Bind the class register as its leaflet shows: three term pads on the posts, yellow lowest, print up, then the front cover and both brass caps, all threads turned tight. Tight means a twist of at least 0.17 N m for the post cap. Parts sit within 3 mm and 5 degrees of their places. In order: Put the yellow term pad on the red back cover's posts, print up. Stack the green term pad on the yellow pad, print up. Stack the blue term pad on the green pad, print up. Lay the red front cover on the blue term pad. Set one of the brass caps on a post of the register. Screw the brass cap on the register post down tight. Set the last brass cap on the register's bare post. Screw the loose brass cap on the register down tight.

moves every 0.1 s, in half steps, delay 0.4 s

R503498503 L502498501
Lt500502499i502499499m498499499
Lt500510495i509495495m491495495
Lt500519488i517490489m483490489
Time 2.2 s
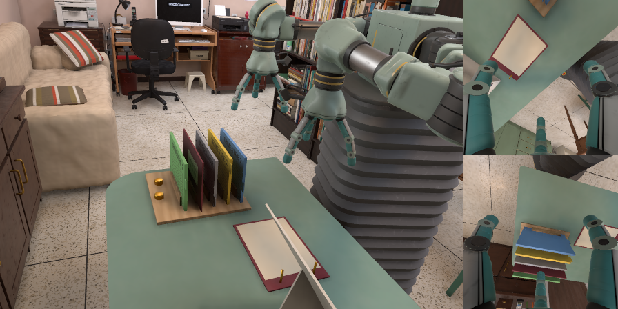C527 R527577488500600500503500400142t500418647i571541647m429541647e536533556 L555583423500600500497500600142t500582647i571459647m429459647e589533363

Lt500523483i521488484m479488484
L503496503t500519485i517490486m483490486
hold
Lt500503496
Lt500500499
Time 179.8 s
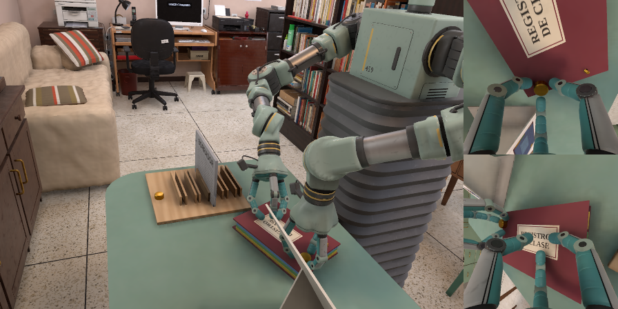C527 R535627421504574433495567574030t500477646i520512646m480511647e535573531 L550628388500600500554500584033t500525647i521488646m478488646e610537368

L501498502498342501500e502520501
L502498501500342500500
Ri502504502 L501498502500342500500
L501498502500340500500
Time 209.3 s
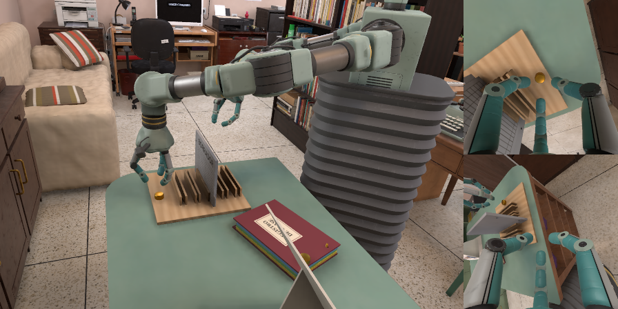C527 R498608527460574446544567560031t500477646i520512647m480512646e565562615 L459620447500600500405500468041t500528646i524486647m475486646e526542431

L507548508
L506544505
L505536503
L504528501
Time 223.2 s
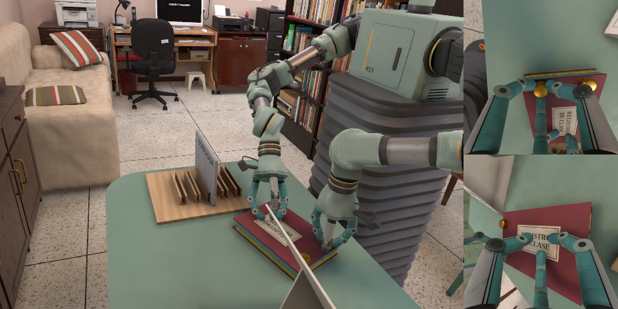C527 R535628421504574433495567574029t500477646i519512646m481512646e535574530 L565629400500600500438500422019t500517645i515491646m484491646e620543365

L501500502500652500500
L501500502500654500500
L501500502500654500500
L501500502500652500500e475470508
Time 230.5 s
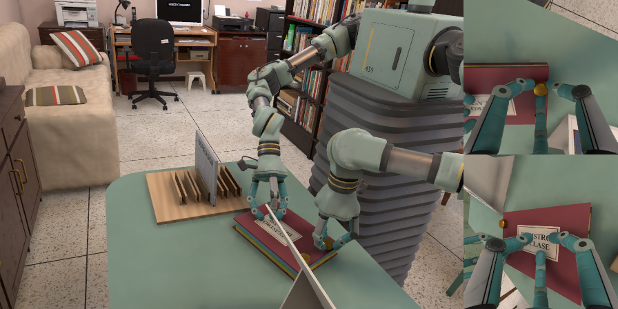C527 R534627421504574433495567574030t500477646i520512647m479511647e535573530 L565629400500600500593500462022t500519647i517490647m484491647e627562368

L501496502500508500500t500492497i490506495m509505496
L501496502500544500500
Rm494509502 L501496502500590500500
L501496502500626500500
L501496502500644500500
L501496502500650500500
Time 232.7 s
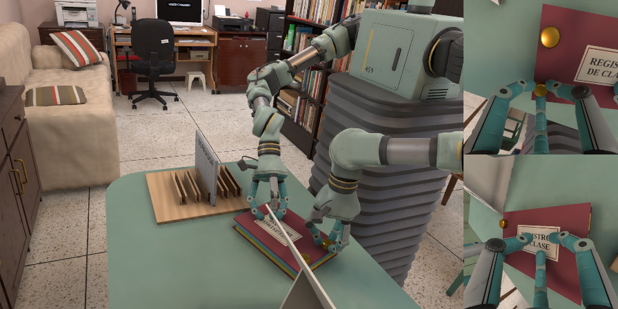C527 R534627421504574433495567574031t500477646i521512647m480511647e535574530 L565629400500600500410500543019t500518646i514491647m484491647e621544365

L501496502500654500500
Ri500505501m496509502 L501496502500654500500
L501496502500654500500
L501496502500656500500
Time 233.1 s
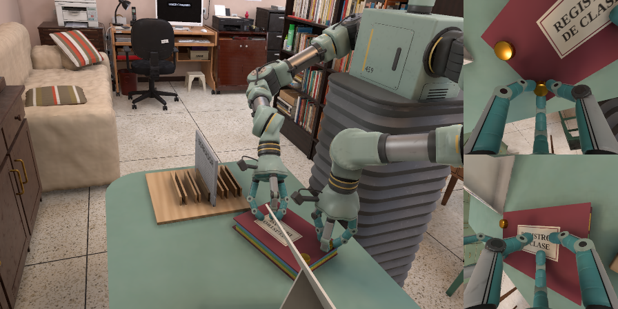C527 R534627421504574433495567574031t500477646i521512647m480512647e535573530 L565629400500600500470500595019t500518647i514491647m485492646e619540365

L501496502500656500500
L501496502500656500500e475466508
L501496502500648500500
L501496502500610500500
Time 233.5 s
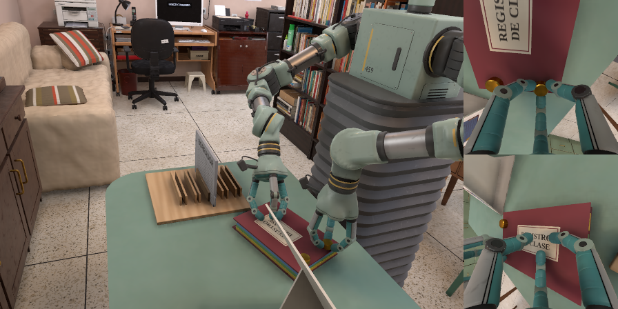C527 R534628421504574433495567574031t500477646i521512647m480512647e535573530 L565629400500600500549500587019t500518647i515491647m485492646e617536366

hold
Ri500505501 Lt500490496i491508495m512505495
Lt500492497i493507496m510504496
hold
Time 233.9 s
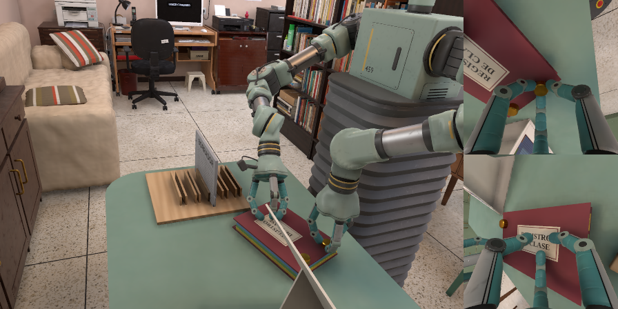C527 R534628421504574433495567574031t500477646i521512647m480512647e535573530 L565629400500600500596500529019t500518647i515491647m485491646e614531367

Ri499505501
L501496502t500494498i494505497m507504497
Lt500498499i498502499m502501499
Lt500501500i501500500m499500500
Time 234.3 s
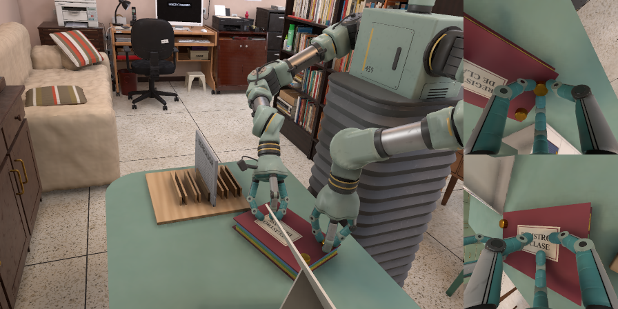C527 R534628421504574433495567574031t500477646i521512647m480512647e535573530 L565629400500600500599500517020t500518647i515491647m485491647e614530367

Rm497509502 Lt500502500i502499500m498499500
Lt500503500i503498500m497498500
Lt500504500i504498500m497498500
Lt500505500i505497500m495497500
Lt500503500
Lt500501499i502499499
hold
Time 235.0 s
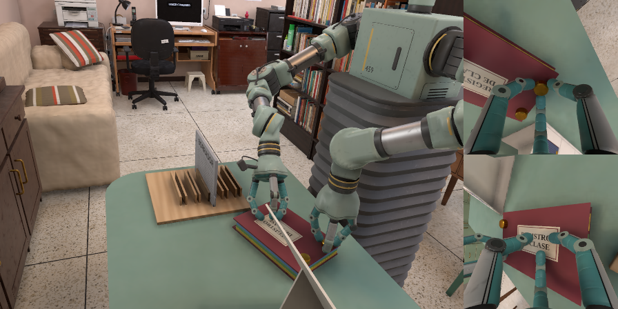C527 R534628421504574433495567574030t500477646i520512647m480512647e535573530 L565629400500600500599500517027t500522647i519490647m482490647e614530367

L502498501500498500500
Ri498505501 L502496501500484500500
L501496502500464500500
Rm498509502 L501496502500426500500
L501496502500390500500
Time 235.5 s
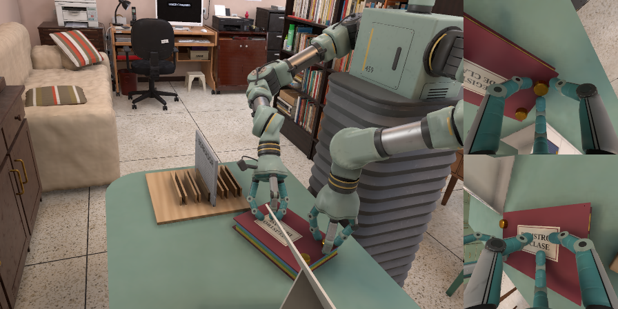C527 R534628421504574433495567574030t500477646i520512647m480512647e535573530 L565629400500600500599500517034t500525646i522488646m478487647e614530367

Ri499505501 L501496502498362501500
L501496502498350501500
L501498502500344500500
L501498502500342500500
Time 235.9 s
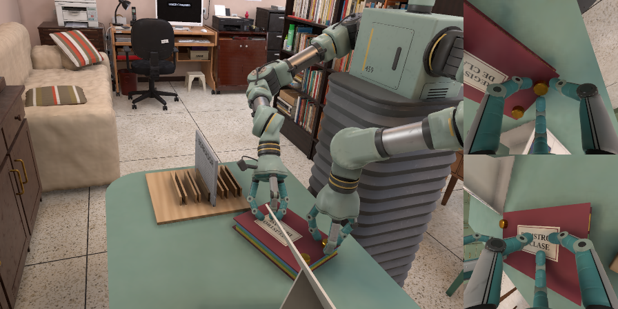C527 R534628421504574433495567574030t500477646i520511647m480512647e535573530 L565628400500600500592500539034t500525646i522488646m478487647e615532366

L500498500500342500500
L501498502498342501500
L502498501498342501500
L502498501498342501500e510524499
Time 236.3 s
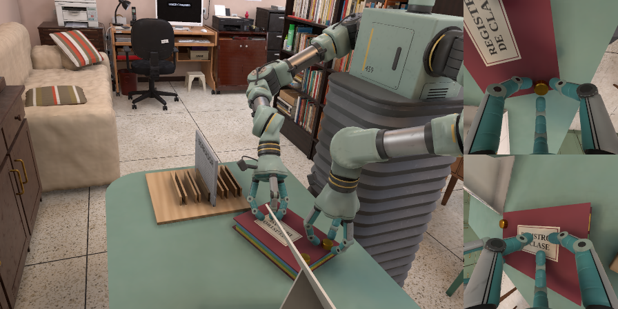C527 R534628421504574433495567574030t500477646i520511647m480512647e535573530 L565628400500600500538500592034t500525646i522488646m478487647e617537366

L502498501500342500500
L501496502500342500500
L499496502500342500500
Rm499509502 L501498502498342501500
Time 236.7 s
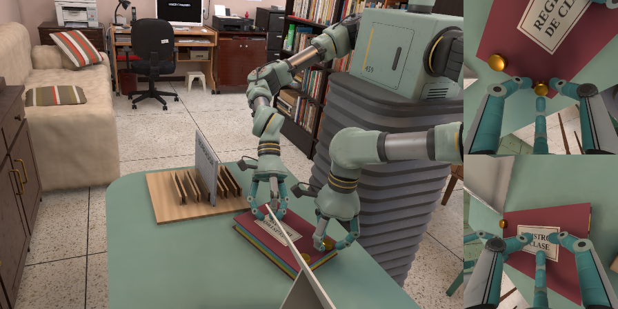C527 R534628421504574433495567574030t500477646i520511647m480512647e535573530 L565628400500600500457501590034t500525646i522488646m478487647e620541365

L501498502498342501500
Ri500505501 L501498502498340501500
L501498502498340501500
L501498502500340500500e507528504
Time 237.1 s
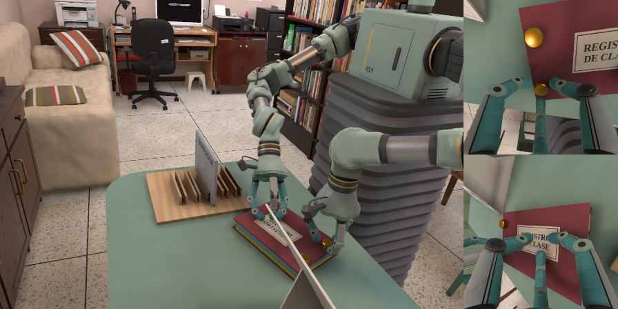C527 R534628421504574433495567574030t500477646i520511647m480512647e535573530 L565628400500600500404500529034t500525646i522488646m478487647e621545365

L501498502500342500500
L501498502501342502500
L502498501498342501500
L502498501498342501500
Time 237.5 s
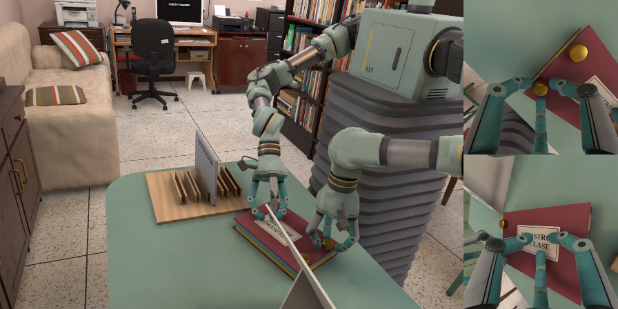C527 R534628421504574433495567574030t500477646i520511647m480512647e535573530 L565628400500600500415500448034t500525646i522488646m478487647e623550366

L501498502498342501500
L501498502500342500500e506528506
L501496502500342500500
L501498502500346500500
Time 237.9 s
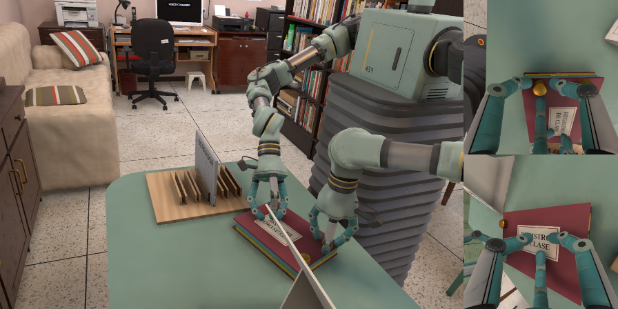C527 R534627421504574433495567574030t500477646i520511647m480511647e535573530 L565628400500600500481500402034t500525646i522488646m478487647e625554366

Ri500505500 L501498502500372500500
L501502502500404500500
L501502502500442500500
L501500502
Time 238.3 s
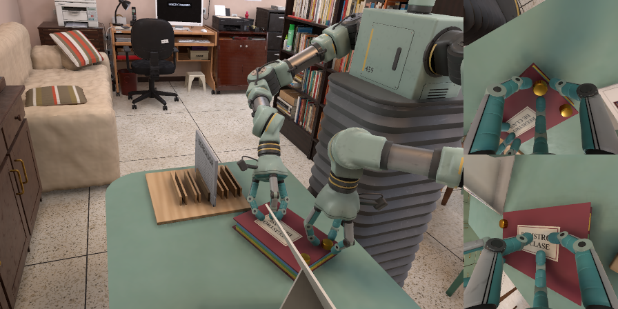C527 R534628421504574433495567574030t500477646i520511647m480511647e535573530 L565628399500600500560500420034t500525646i522488646m478487647e627559367

hold
Ri499505501
hold
hold
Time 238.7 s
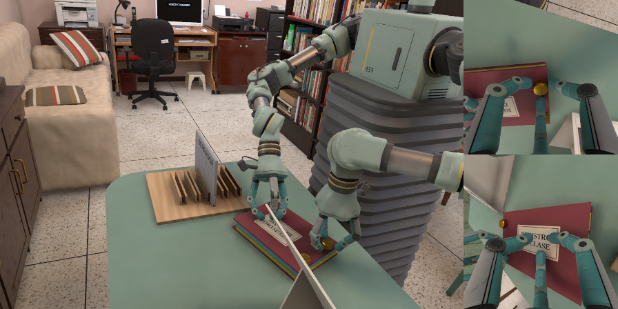C527 R535628421504574433495567574030t500477646i520512646m481511646e535573530 L565629400500600500591500459034t500525646i522488646m478487647e627562368

Rm497509502 Lt500496500i497501500m504503499
Lt500489500i490505500m511506499
Lt500489500
Lt500499499i498501499m503501499
Lt500497497i495503496m505503497
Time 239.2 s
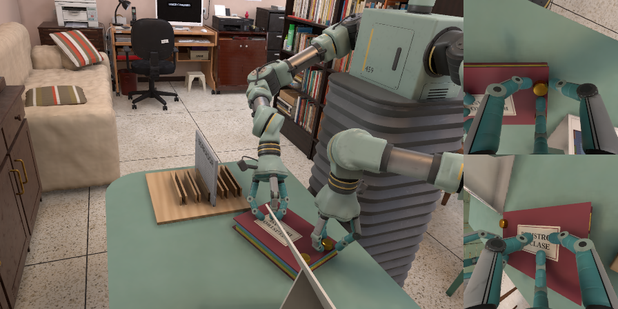C527 R535628421504574433495567574030t500477646i520512646m480511647e535573530 L565629400500600500593500462033t500524646i522488646m478488647e627562368

Lt500493495i490506493m509506494
L501498502498506501500t500491496i489507494m511506494
L501496502498544501500
Ri499505502m497510503 L501496502500590500500m510505495
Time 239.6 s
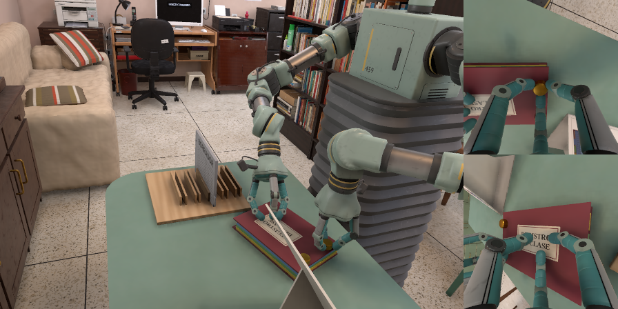C527 R535628421504574433495567574030t500477646i520512646m480511646e535573530 L565629399500600500593500462022t500519646i517490646m484491646e627562368

L501496502500626500500t500494498i492505496m508504496
L501496502500644500500t500496498i494504497m506503497
Ri500505501 L501496502500650500500t500495498i493505497m507503497
L501496502500654500500i492506496m508504496
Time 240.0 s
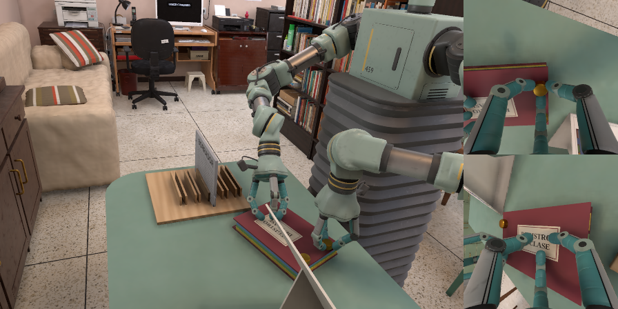C527 R535628421504574433495567574030t500477646i520512646m480511646e535573530 L565629400500600499585500447020t500518645i516490645m485492646e627561368

L501496502500654500500t500493497i491507495m510505495e486466494
L501496502500656500500i490507495
Ri501505501m497510502 L502496499499654498500
L502496499499654498500
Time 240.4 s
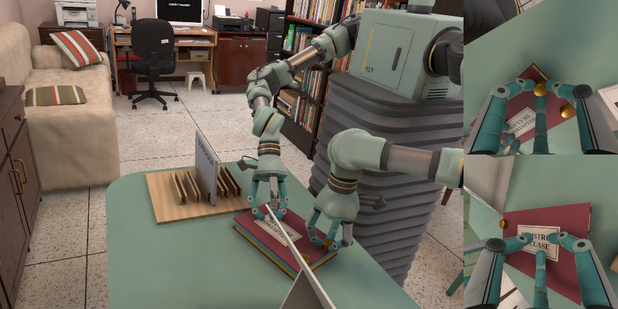C527 R534627421504574433495567574030t500477646i519512647m480512647e535573530 L565629400500600500524500403020t500518646i516490646m485491646e626557367

L502496499499654498500
L502496499500656500500
Ri501505500m497510501 L500496500500656500500
L500496500500656500500
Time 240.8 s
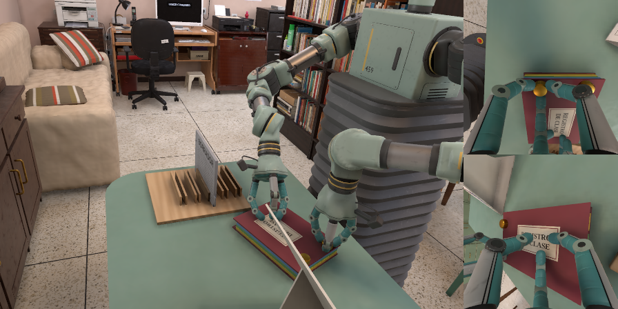C527 R534627421504574433495567574030t500477646i519512647m480512647e535573530 L565629400500600500445500416020t500517645i516490646m484492646e624552366

L500496500500654500500e483468499
Ri501504501 L500496500500654500500i492507496m512505495
L500496500500654500500
L500496500500656500500
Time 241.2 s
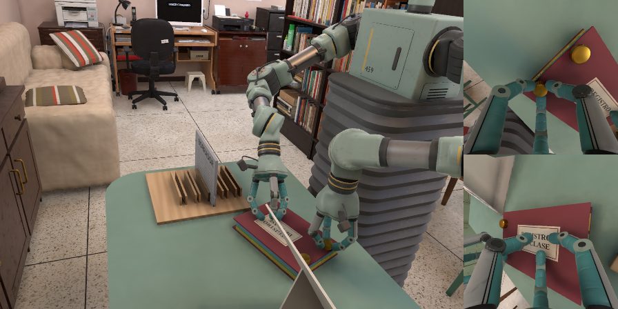C527 R535628421504574433495567574030t500477646i520512646m480512646e535573530 L565629400500600500401500483020t500517645i515490645m484492646e622548366

L500496500500656500500
Ri501504502m497509503 L500496500500656500500
L500496500500654500500
L498496501500654500500
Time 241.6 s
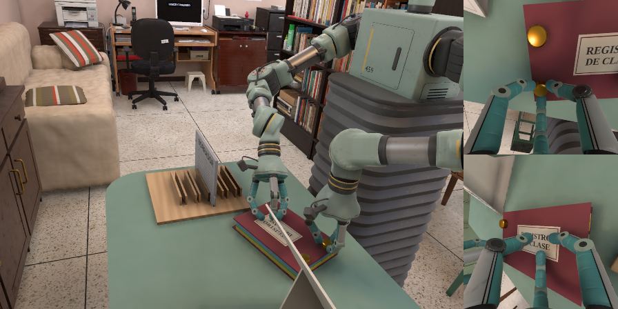C527 R535628421504574433495567574030t500477646i520512646m480512646e535573530 L565629400500600500420500560020t500518646i515491646m484492646e620543365

L498496501500654500500e478468504
L499496502500656500500
L499496502500656500500
Rm497510502 L499496502500656500500
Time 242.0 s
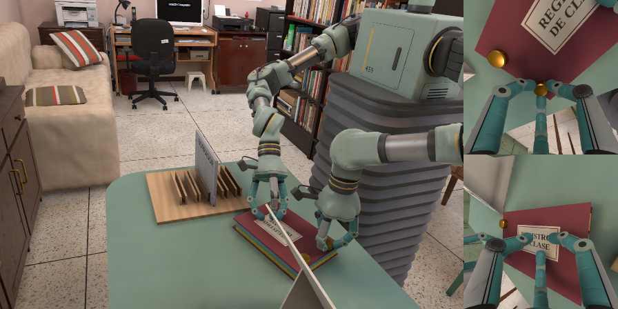C527 R535628421504574433495567574030t500477646i520512646m480511647e535573530 L565629400500600500489500599020t500518646i516491646m485492646e618539366

L501496502500654500500
L501496502500648500500
L501496502500610500500
hold
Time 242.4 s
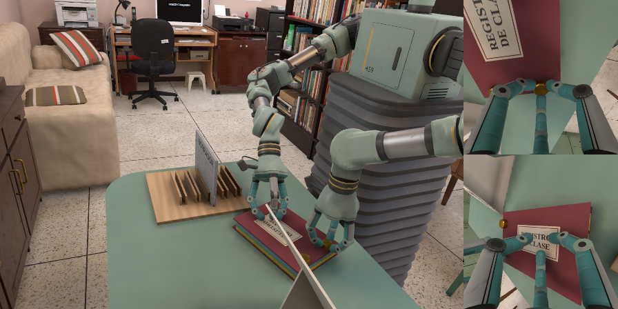C527 R535628421504574433495567574030t500477646i520512647m480511647e535573530 L565629400500600500566500576020t500518646i516491646m485492646e616534366

Lt500493497i493505496m509503495
Lt500495498i495504497m507502497
L501496502500504500500
Rm496510502 Lm506503497
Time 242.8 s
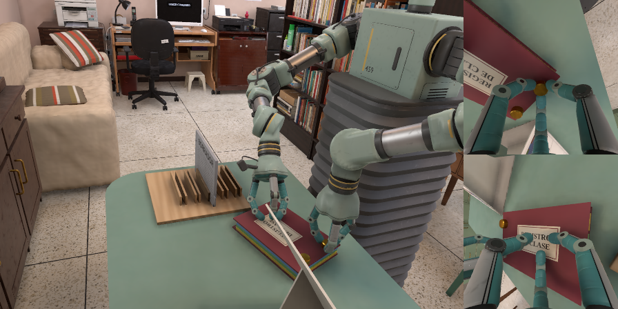C527 R535628421504574433495567574030t500477646i520512647m480511647e535573530 L565629399500600500598500521020t500518646i516492646m485492646e614531367

hold
hold
Lt500496499i496503498m505502498
Lt500499499i499501499m502501499
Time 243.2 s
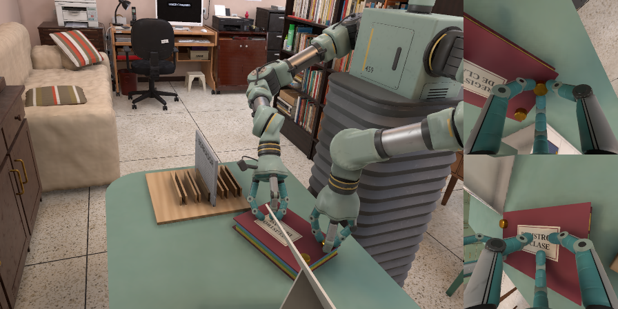C527 R535628421504574433495567574030t500477646i520512647m480511647e535573530 L565629399500600500599500517020t500518646i517491646m485492646e614531367

Ri502504502 Lt500501500i501500500m499500500
Lt500502500i502499500m498499500
Lt500503500i503498500m497498500
Lt500503500i503498500m497498500
Lm497498500
Lt500502500m497498500
L501498502500496500500i501499500
Ri503505501 L501496504500484500500t500502500i501499500
Rm497510503 L501494504500464500500
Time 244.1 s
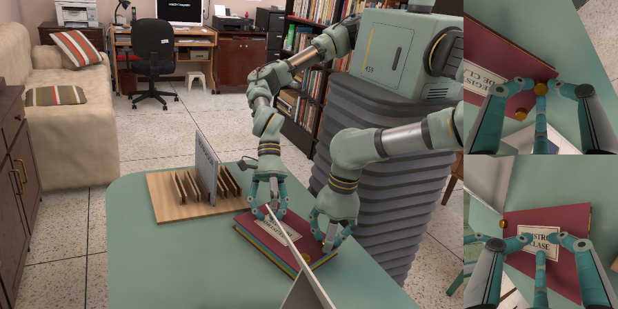C527 R534628421504574433495567574030t500477646i519511647m480511646e535573530 L565629399500600500599500516029t500523646i520489646m481490646e614531367

L501494504500426500500m499499500
L501494504500390500500i500499500
L501496502500362500500
L501498502500350500500
